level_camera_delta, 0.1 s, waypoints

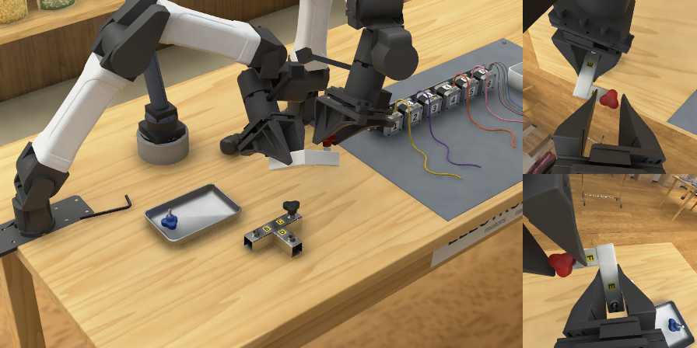R 68 841 1170, 26 45 -85, -82 -36 -44, 25. L 120 818 1197, -26 91 -32, 75 39 54, 40. Camera 986, 1 60 80, 100 -2 0

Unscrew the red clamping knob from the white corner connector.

R500500500500499500490 L500500500502508493486
